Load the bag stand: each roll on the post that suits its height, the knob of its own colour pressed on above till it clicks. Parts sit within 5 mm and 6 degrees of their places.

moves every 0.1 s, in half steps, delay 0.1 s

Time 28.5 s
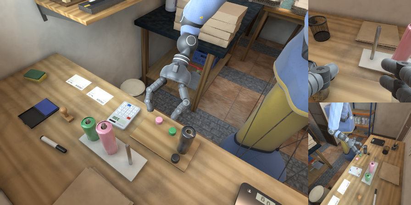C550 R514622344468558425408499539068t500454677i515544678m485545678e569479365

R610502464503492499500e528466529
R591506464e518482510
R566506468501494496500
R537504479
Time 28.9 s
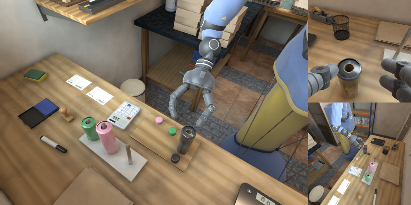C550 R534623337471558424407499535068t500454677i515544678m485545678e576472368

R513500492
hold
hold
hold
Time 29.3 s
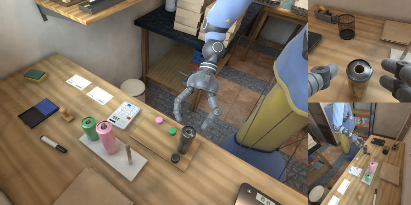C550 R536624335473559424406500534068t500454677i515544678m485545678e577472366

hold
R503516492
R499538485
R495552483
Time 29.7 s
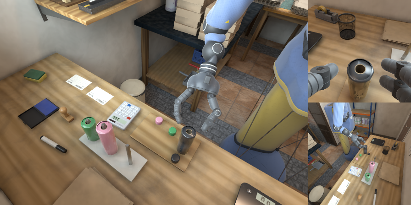C550 R537626334473559424406501534068t500454677i515544678m485545678e576473366

R495548483501500503500
R496542486
R498534487
R500518494
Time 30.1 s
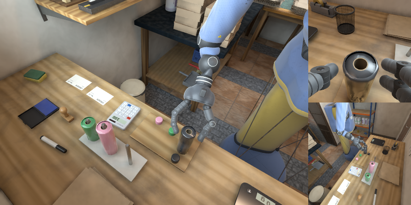C550 R535637330473559424406500534068t500454677i515544678m485545678e567481364

hold
hold
hold
hold
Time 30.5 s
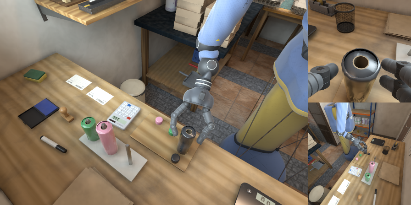C550 R535638330472559424406499534068t500454677i515544678m485545678e565484364

hold
R504498501t500508500i500492500m500492500
Rt500512500i500488500m500488500
Rt500512500i500488500m500488500
Rt500512500i500488500m500488500
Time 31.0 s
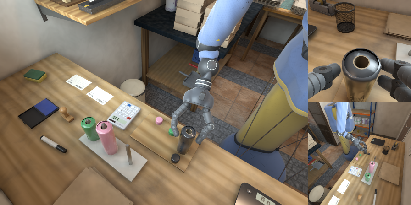C550 R535639330472559424406499534056t500460677i515538678m485539678e565484364

Rt500503499i500499500m500498500
Rt500511496i500494498m500493498
Rt500519493i500488496m500487496
Rt500520494i500486496m500485496
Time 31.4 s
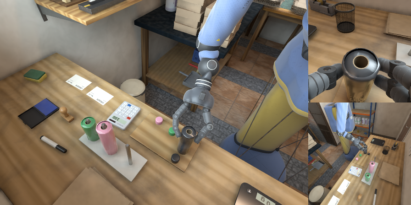C550 R535639330472559424406499534046t500465676i515533678m485535678e565484364

R501484503t500521494i500484496m500482495e504492506
R498460506i500484496
R493432508500504500500i500484496m500482495
R483412507500508500500
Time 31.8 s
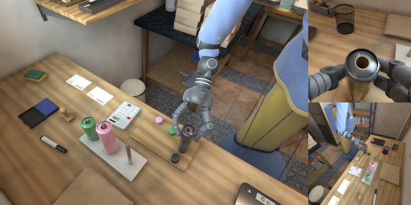C550 R534636330473559424406500534040t500469675i515531677m485532677e567481364

R470404494500510500500
R458406481500514500500e588450455
R449416465500518500500e588460442
R444426453499520502500e582476429
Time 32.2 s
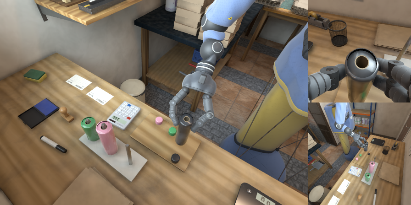C550 R528617329467560427409500541039t500470675i515530677m485531677e586468357

R441436443499522502500e578490417
R438442440499522502500e570502414
R432448440499522502500e560512415
R429454443499520502500e545520420
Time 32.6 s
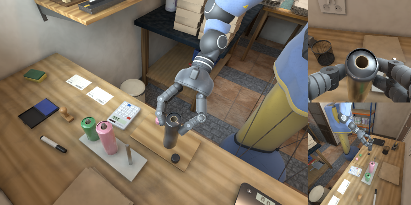C550 R515604317457560432415500553039t500470675i515530677m485531677e604464341

R423458448499518502500e531526428
R420464457499516502500e515528444
R426470468499514502500e501526460
R441476479499510502500
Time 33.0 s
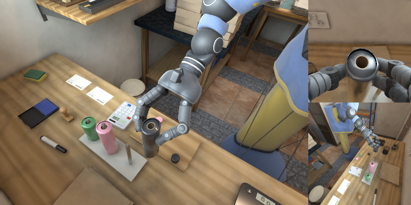C550 R499596306449560438423500563038t500470675i515530677m485531677e613467327

R467486493
R485492499
hold
hold
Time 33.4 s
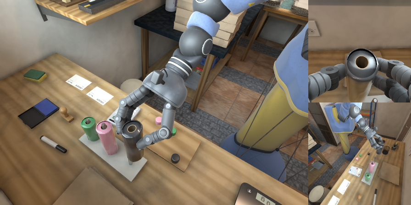C550 R490594303447559440425500567038t500470675i515530677m485531677e613469324

hold
hold
R503496503
R502496505
hold
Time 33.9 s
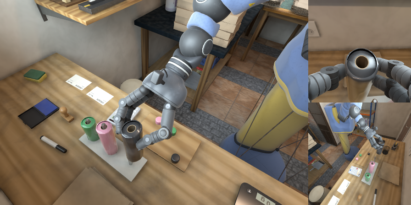C550 R490594303446559440426500567038t500470675i515530677m485531677e613469324

hold
hold
R490496522
R477500543501500503500
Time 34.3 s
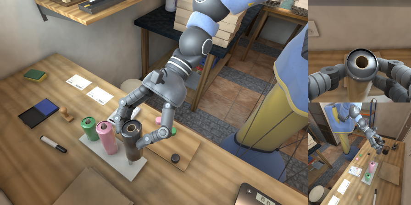C550 R490594303446559440426500567038t500470675i515530677m485531677e613469324

R471508551e445510530
R477516543499500504500e444512527
R487522525e453516513
R499530510e462522499
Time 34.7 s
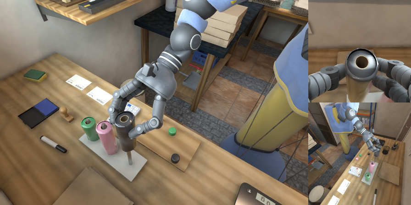C550 R484596312445558440425499567038t500470675i515530677m485531677e604470329

R504534499e467526493
R506542500e462528493
R504562501e448538492
R503586503e434552489
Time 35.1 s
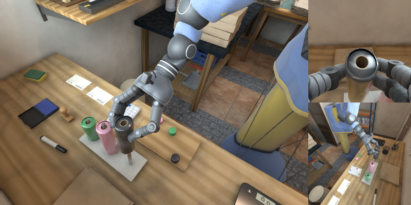C550 R483604312445558440426498567038t500470675i515530677m485531677e598474329

R501596503e427562489
R504598501e427564491
R504588501500500500500e432562493
R505574504e443556495
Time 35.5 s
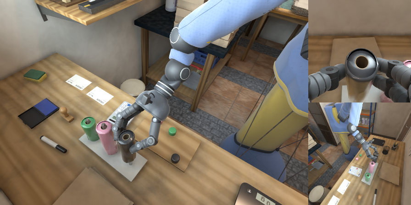C550 R483624312445558440426499567038t500470675i515530677m485531677e585485327

R506554502e455546495
R504534501e469534498
R504516501e480522497
hold
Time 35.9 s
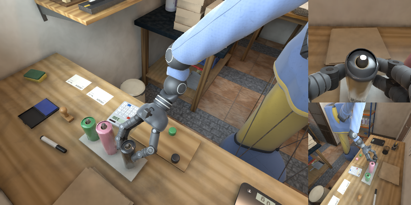C550 R483637312445558440426499567038t500470675i515530677m485531677e577493326

R504494501
hold
Rt500513497i500489498m500488497
Rt500504499i500496499m500496499
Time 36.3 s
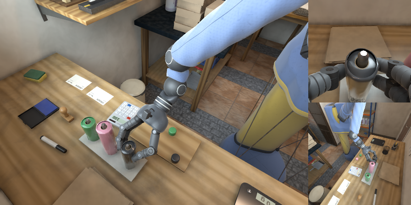C550 R483638313445558440426499567038t500470675i515530677m485531677e576494326

Rt500499500i500501500m500501500
Rt500498500i500502500m500502500
Rt500498500i500503500m500503500
Rt500497500i500504500m500504500
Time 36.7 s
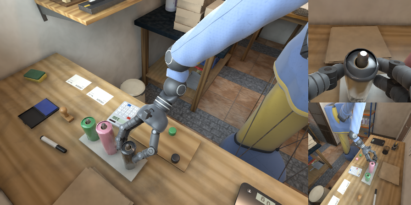C550 R483638313445558440426499567045t500466676i515532677m485534678e576494326

Rt500492500i500509500m500509500
Rt500491500
Rt500494500m500504500
hold
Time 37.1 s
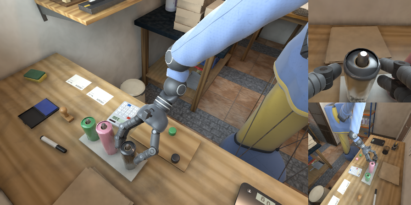C550 R483638313445558440426499567060t500458676i515540678m485542678e577493326

R505498504
R517500519
R532502537
R554506546503500503500e485500518
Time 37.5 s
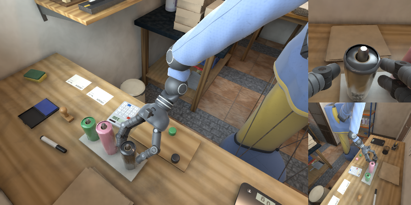C550 R485638315445558440426499567062t500457676i515541677m485542678e576493327

R573512547506498506500e488500515
R588516533508498507500e495504502
R595520519510496508500e501506492
R599520501511494510500e503508484
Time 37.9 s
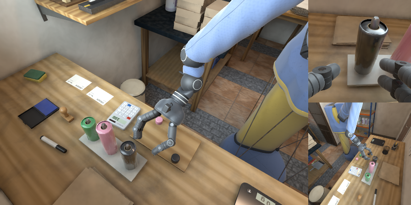C550 R500641323443558442425492566062t500457676i515541677m485542678e575492330

R599520490511492510500e504510482
R596518485510490508500
R588518486508492507500
R570514488505494504500
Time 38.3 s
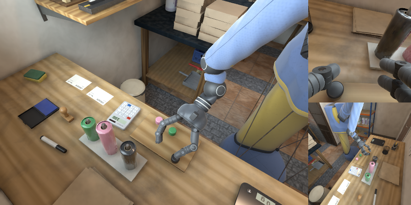C550 R520646321442559444423482561062t500457676i515541677m485542678e577492326

R550510490504496501500
R527502495
hold
hold
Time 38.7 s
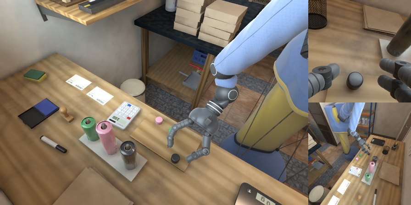C550 R529648319442559444422479559062t500457676i515541677m485542678e578494323

hold
hold
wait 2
R502496501
hold
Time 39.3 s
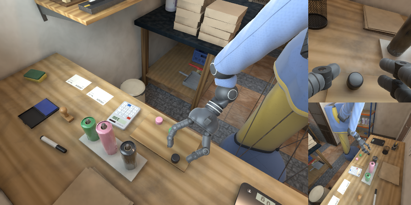C550 R529648319442559444422479559062t500457676i515541677m485542678e578494324

hold
hold
R499524497499500502500t500504501i500496501m500496501e468530506
R494550494e447556505
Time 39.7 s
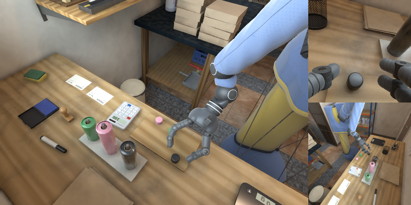C550 R529648319442559444422479559062t500457676i515541678m485542678e578494324

R490560492t500505500i500495500m500495500e448566499
R492550493t500501500i500499500m500499500e460560494
R499526497t500507499i500495499m500495499e476540496
R504504501t500502500i500498500m500497500e491518497
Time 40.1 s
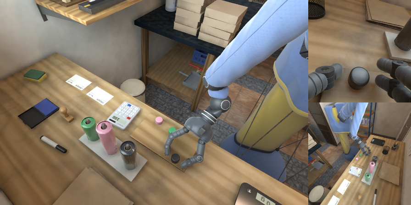C550 R526660317442558444422479559052t500463676i515537678m485537678e569505324

Rt500506499i500494499m500494499e499512491
Rt500499500i500500501m500499500
Rt500503500i500497500m500497500
Rt500510501i500490501m500489501
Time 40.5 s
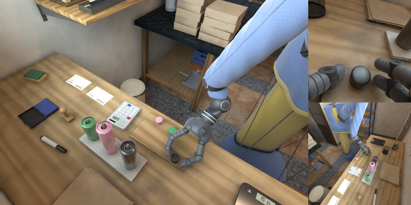C550 R527660317442558444422479559045t500466676i515534678m485533678e567506325

Ri500488500
Rt500511500i500488500m500488500
Rt500502499i500498499m500497499
Rt500506497i500497498m500493497
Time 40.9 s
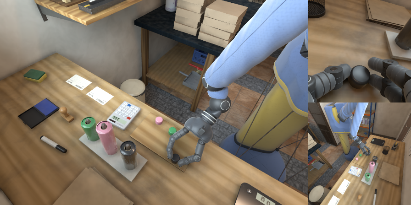C550 R527660317441558444422479559026t500475677i515521678m485525679e567506325

Rt500511495i500494497m500489496
Rt500507498i500498499m500493498
R502492501t500505499i500499500m500492498
R500474500500496500500
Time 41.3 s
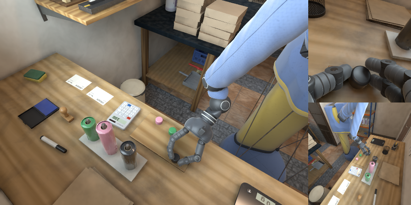C550 R527660317442558444422479559023t500476676i515518676m485526678e567506324

R496450501499492502500
R479428499499488502500t500506498
R463414496500484500500
R451412489500480500500e543438522
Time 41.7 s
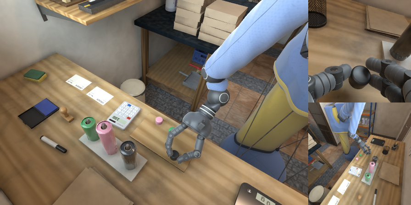C550 R523650317445558440419479554024t500476676i515519676m485526678e572498327

R444414485500478500500e532448528
R436418484500478500500e522462529
R435418481499476502500
R436420482499476502500
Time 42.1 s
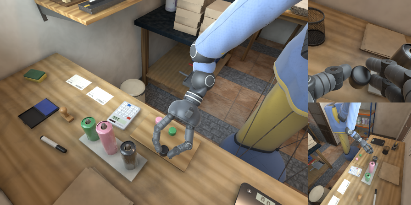C550 R511633313456559432411479540024t500476676i515519676m485526678e580485332

R436422482499478502500
R433430485500480500500e486494529
R430440488498482499500e474502533
R441456494497488501500e471508528
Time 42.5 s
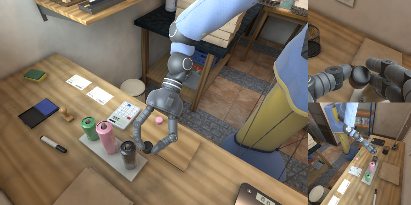C550 R497618309467559426405479525024t500476676i515519676m485526678e582481337

R456472497499494502500e477512517
R480482497499498502500
hold
hold
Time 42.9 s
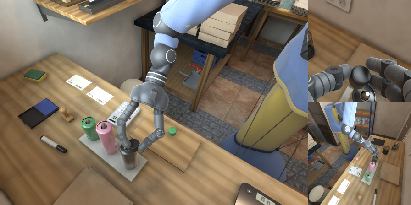C550 R489613307471558424404479521024t500476676i515519676m485526678e579481341

hold
hold
R501498503
R501498503
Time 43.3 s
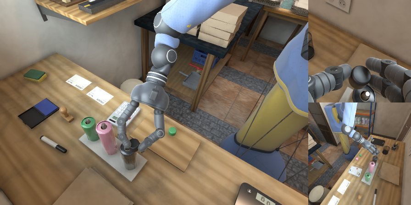C550 R489613308470558424405479521024t500476676i515519676m485526678e579481341

R503498503
hold
hold
hold
R486504514502500501500
